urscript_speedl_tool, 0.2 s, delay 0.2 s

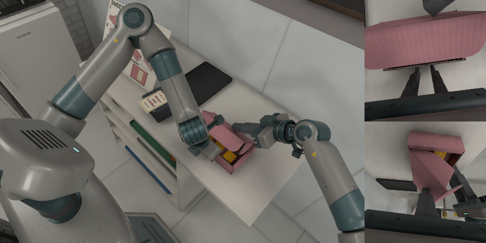R 189 671 471, -56 64 53, -72 -6 -69, 0. L 93 775 423, 25 94 23, 69 0 -72, 30. Camera 819, 0 80 59, 100 0 0

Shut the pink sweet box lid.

speedl(in_tool([0.021, 0.014, 0.018, 0.03, 0.01, -0.08]), a=5) # right
rq_move(255) # right
speedl(in_tool([-0.012, 0.000, -0.128, 0.00, 0.00, 0.00]), a=5) # left
rq_move(195) # left
